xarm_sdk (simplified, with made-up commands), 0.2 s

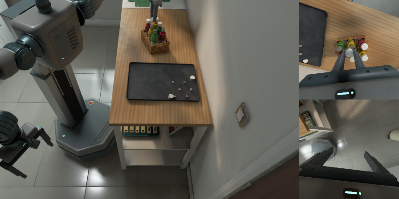R 414 -550 1152, 0 0 -100, 0 -100 0, 128. L 362 587 1104, 0 0 -100, -78 63 0, 32. Base. Camera 904 -629 1941, -24 54 -80, 89 45 4
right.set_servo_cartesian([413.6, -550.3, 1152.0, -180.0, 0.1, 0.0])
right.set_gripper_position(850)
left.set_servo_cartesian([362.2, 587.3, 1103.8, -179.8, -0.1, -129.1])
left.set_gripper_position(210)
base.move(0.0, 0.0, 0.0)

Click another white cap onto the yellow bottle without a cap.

right.set_servo_cartesian([413.9, -550.3, 1151.3, -179.9, 0.1, 0.0])
left.set_servo_cartesian([351.5, 594.2, 1073.0, -180.1, -0.1, -129.1])
left.set_gripper_position(143)
